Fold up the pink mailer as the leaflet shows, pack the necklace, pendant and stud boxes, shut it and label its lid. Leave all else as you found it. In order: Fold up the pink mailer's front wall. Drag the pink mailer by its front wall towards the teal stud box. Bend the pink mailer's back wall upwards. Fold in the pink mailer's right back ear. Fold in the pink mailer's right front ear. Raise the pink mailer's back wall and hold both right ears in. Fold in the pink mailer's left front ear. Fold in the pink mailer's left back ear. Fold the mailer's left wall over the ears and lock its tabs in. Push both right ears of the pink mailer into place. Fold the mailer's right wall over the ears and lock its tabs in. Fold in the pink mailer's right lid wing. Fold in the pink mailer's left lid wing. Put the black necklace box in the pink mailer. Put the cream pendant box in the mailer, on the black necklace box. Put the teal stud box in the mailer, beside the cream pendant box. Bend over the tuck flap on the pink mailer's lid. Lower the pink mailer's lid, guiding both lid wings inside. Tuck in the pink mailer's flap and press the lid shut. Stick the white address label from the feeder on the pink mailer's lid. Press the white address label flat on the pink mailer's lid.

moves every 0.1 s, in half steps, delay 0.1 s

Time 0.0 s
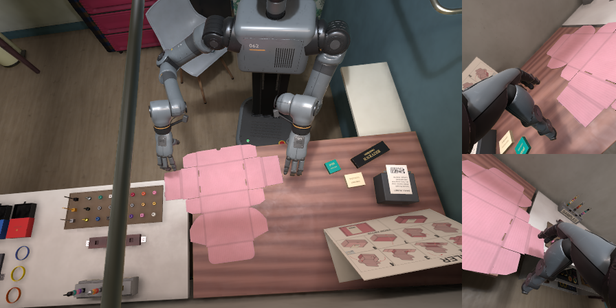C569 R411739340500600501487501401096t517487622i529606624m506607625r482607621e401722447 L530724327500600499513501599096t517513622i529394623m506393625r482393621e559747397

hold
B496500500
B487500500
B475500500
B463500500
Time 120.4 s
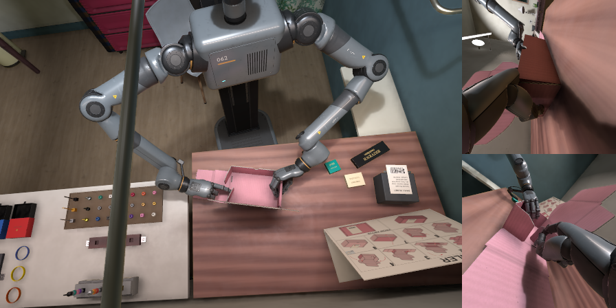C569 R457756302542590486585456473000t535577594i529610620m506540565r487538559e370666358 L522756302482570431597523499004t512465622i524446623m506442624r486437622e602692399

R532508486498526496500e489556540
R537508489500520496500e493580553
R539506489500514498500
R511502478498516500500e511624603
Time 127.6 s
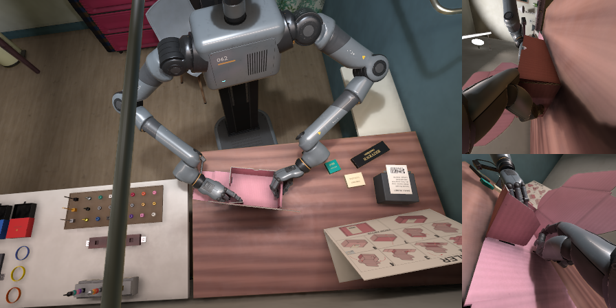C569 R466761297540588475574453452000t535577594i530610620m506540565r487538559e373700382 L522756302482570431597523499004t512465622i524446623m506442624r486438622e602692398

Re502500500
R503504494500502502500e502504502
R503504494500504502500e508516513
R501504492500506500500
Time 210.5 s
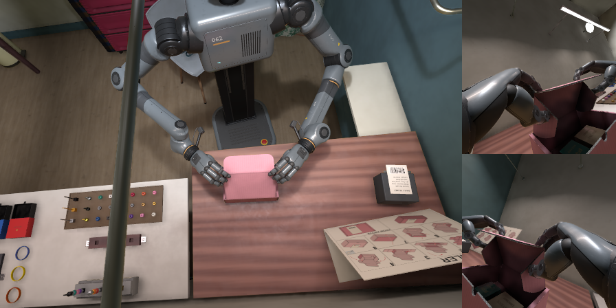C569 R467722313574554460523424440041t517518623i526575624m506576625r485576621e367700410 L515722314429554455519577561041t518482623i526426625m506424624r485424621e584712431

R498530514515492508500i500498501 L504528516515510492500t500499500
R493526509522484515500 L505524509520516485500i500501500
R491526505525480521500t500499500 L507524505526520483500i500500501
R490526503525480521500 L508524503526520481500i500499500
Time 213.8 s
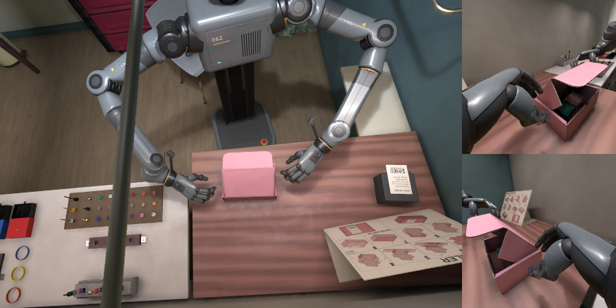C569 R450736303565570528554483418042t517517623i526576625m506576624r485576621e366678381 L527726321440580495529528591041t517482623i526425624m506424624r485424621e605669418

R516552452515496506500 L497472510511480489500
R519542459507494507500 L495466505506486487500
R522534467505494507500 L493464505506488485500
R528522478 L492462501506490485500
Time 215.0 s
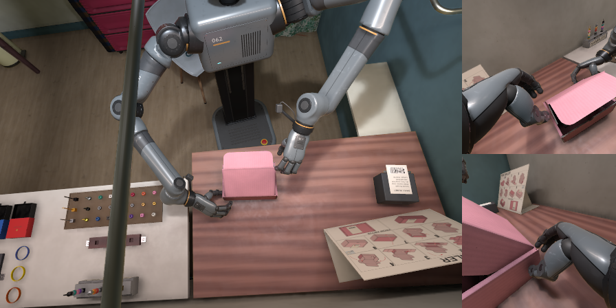C569 R464750295559570539560494420042t517517623i526576625m506576624r485576621e381688367 L516706320470595494509509599041t517482623i526425624m506424624r485424621e583611402

R502498502t500500501 L402496490507490475500e365446448
L394502489505490475500e363464455
L392504491503490477500e372482462
L392504493503490479500e387502464
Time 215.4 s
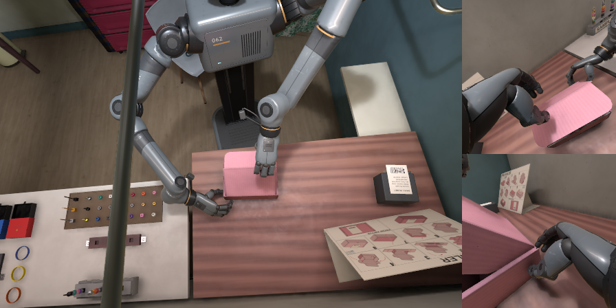C569 R464750295559570539560494420042t517517624i526576625m506576624r485576621e381687368 L493706317490600497501503600041t517482623i526425624m506424624r485424621e549599390

L397508495504492483500e401516468
L399514497505494489500
L427514497501496494500
L468506500
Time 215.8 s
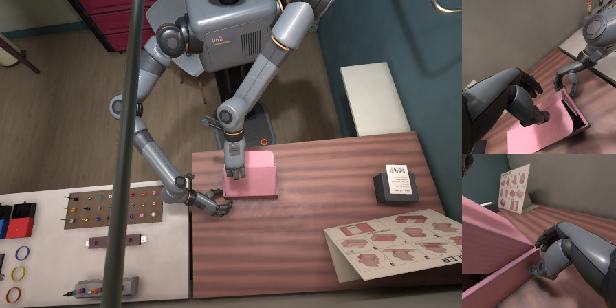C569 R465750295559570539560494420042t517517624i526576625m506576624r485576621e381688368 L474708317500600500497500600041t517482623i526425624m506424624r485424621e532602385

hold
hold
hold
hold
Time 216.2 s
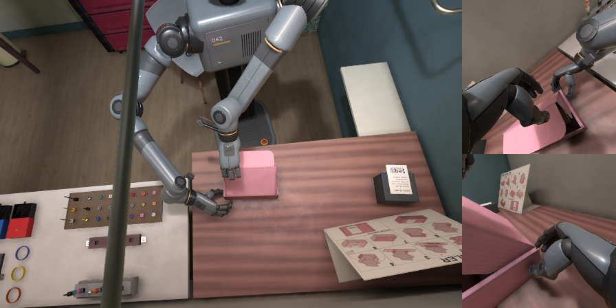C569 R465750295559571539560494420042t517517624i526576625m506576624r485576621e381687368 L472708317500600499496501600041t517482623i526425624m506424624r485424621e529603384

R497502510500502500500 L497518506502502500500
R499500520500504500500e481486512 L498534514
R500500518500504500500 L498540518498502500500
L498540516494502501500
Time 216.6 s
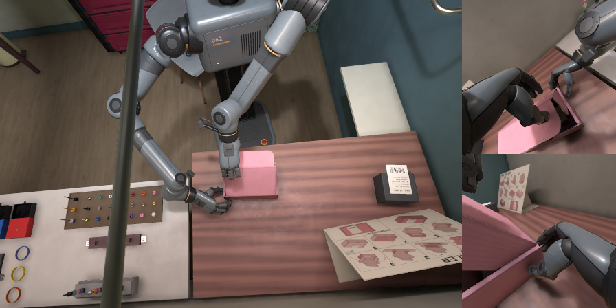C569 R464750297560571538558494419042t517517624i526576625m506576624r485576621e379686369 L472713318500600500497500600041t517482623i526425624m506424624r485424621e528605382

L499540510488502501500
L500540502482502500500e496528480
R502500500 L500540498480500500500
L500538496480500500500t500498500e504546471
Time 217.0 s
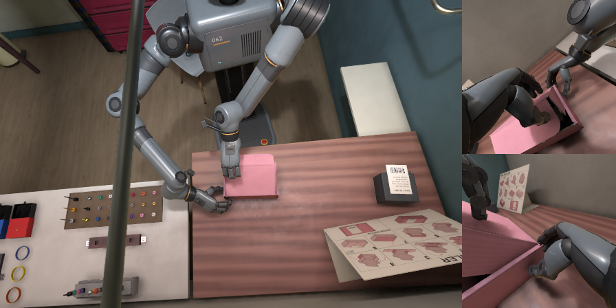C569 R464750298560571537557494418042t517517624i526577625m506576624r485576621e378686369 L472722320500600490499510600044t517485623i526425624m506424624r485424621e528610378

L500540496480500500500t501496500e516558464
L501540496478500501500e520566463
Ri500497500 L502538504472500500500t501494500e518574466
Ri500495500 L501536512466500498500e516586468
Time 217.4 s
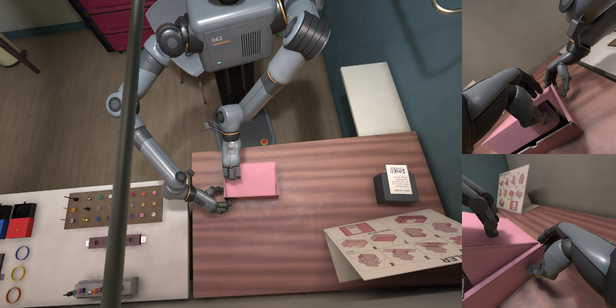C569 R464750297560571537557494418044t517517624i527579625m506576624r485576621e378686369 L472731320500596472499528596045t517486624i526425624m506424624r485424621e531625370

L498534516462500499500t501493500e512594470
Ri499493499 L500530516464500500500t501492500e509592477
Ri499492499 L501520508476500501500e502560488
Ri499492499 Lt501494500
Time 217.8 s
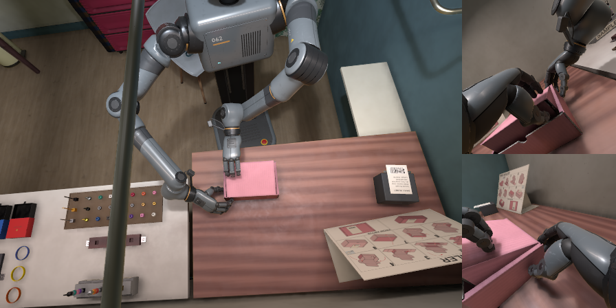C569 R464750297560571537557494418043t517517624i526578625m506576624r485576621e378686369 L471737323500587450499550587042t517483624i526425624m506424624r485424621e533642365

hold
Ri499492499 L501500496
L501500496502498498500
Ri499491499 L503500496514498498500t501494499e524500499
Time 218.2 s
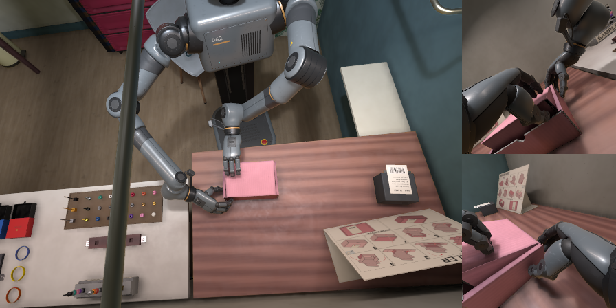C569 R464750297560571537557494418043t517517624i526577625m506576624r485576621e378686369 L471737323500587450499550587041t517482624i526425624m506424624r485424621e533643365

L503498496528498500500e544502500
L503496496534496502500
Rt500501499 L504496498534496500500
L504498498536498500500t501495500m500501501
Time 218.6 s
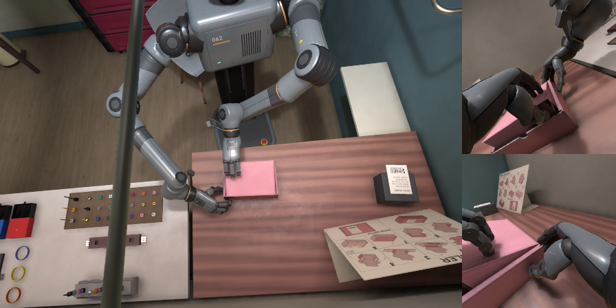C569 R465750298560571537557494418042t517517624i526574625m506576624r485576621e378685369 L471736324501596471497529596043t517483624i526424624m506423624r485424621e541641366

L501502496538498501500
Ri500495500 L503504496536498501500e513480506
Ri500496500 L504506498536498501500m500502501
L502508498536498500500t500494499
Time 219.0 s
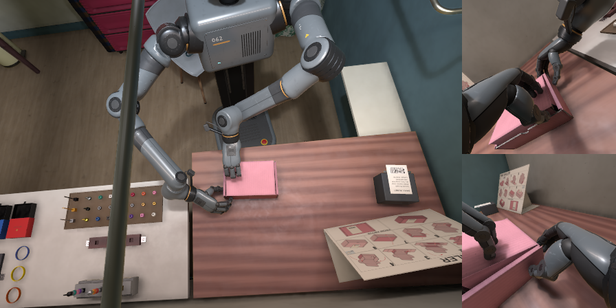C569 R465750298560571537557494418041t517518623i526573625m506576624r485576621e378686369 L471736324500600494496506600043t517483624i526424624m506423624r485424621e543638366

Ri500498499 L501512496532500500500
L500520498522500501500t500497499
Ri500501500 L500524502510500503500t500503500
Ri500504500 L500516504504500501500t500505500
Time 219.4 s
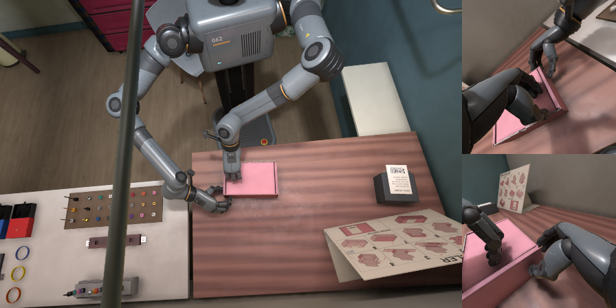C569 R465750298560571537558494419039t517518623i526571624m506576624r485576621e378686369 L471739324499599513496487599035t517477623i526425624m506426625r485424621e544638366

Li500498501
Ri500503500 Lm500498500
Li500498501
Rt501500501
Li500497501m500498500
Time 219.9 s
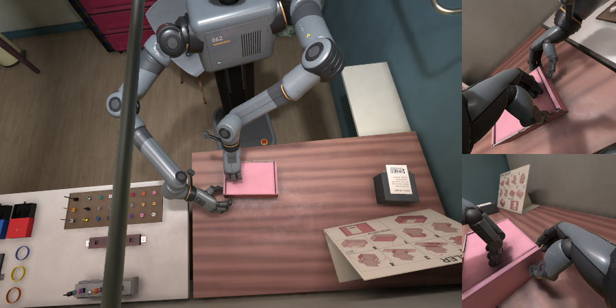C569 R465750298560571537558494419042t517518624i526575624m506576624r485576621e378686369 L471739324499599513496487599041t517482623i526426624m506424624r485424621e544639366

hold
Li500496501
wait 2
R460484489498498500500 L505500505t500496500i500504500m500504500r500504500
R425466481496496502500 L507484507m500505500
R432466486487488506500 L506472503t500496500i500505500m500505500r500505500
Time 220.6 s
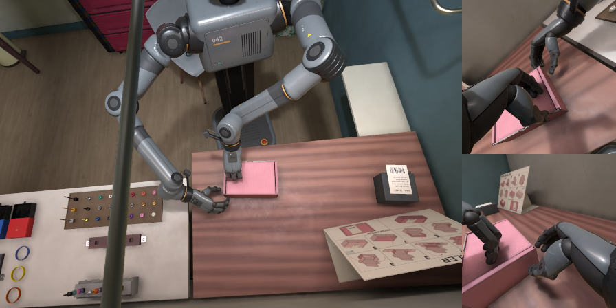C569 R459747296559571537559493419041t517518624i526575624m506576624r485576621e377685370 L472739325499599514496486599038t517480623i526427625m506425624r485425621e544638367

R460476501477478509500 L506464503t500497500i500504500m500505500r500504500
R477482509473476509500 L509464505t500497500r500504500
R485484510473476511500e490482503 L509468505t500497500e507472509
R485486508473476511500e490480503 L506480501i500502500
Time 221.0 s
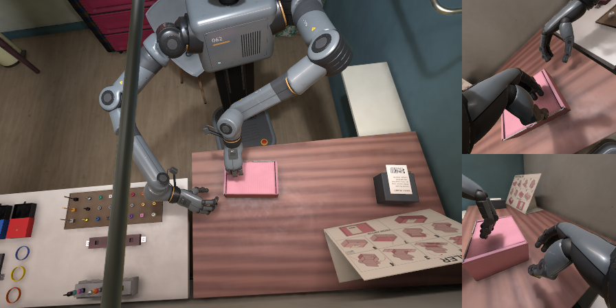C569 R450742297549581532571484431041t517518624i526575624m506576624r485576621e373682373 L474732326499599514496486599029t517476623i525431625m506431624r485431621e547634368

R483488508473476509500 Lt500491498i499506498m500503499
R481488510473476509500 Lt499500500i500501500m500501500
R485486512473474511500 Lt500495499i500503499m500502499
R485486510473476511500 Lt500503501i500497501m500499500
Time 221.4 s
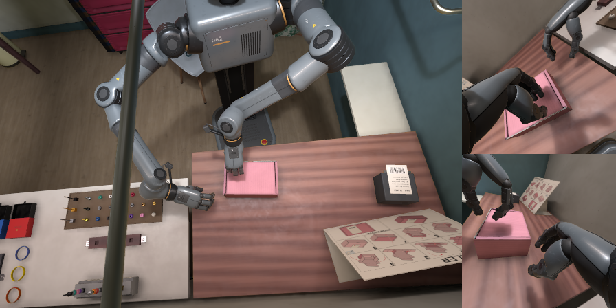C569 R446740298537590522583478450041t517518624i526575624m506576624r485576621e371678374 L474730326499599514496486599022t517472623i525435624m506433624r485431621e548631369

R485486510475476511500 Lm500499501
R483486512475476511500
R483488510473476509500
R483488512473474509500
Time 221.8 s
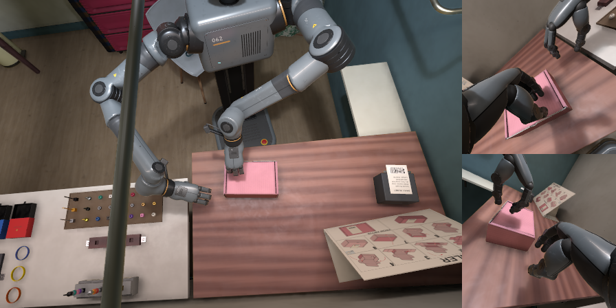C569 R442737300526596509593477471041t517518624i526575624m506576624r485576621e368675376 L474730326499599514496486599025t517474623i525433625m506432625r485431621e548631369

R485488512475476509500
R491494505485486506500
R496498502
hold
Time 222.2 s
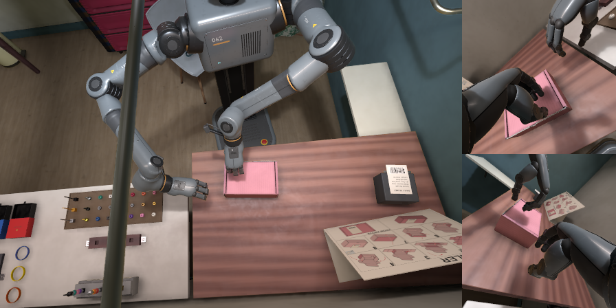C569 R439735302520598497597479487041t517518624i526575624m506576624r485576621e366672379 L474730326499599514496486599025t517474623i525433625m506432625r485431621e548631369

hold
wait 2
L500498502
hold
hold
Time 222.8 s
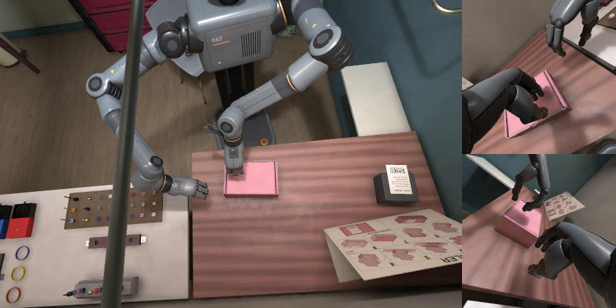C569 R439735302521598497597479487041t517518624i526575624m506576624r485576621e366672379 L474730326499599514496486599025t517474623i525433625m506432625r485431621e548631369

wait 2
L496500502500502502500
L491502507500504504500e508514497
L483504512503508506500e518526496
L478506515503510510500e522536495
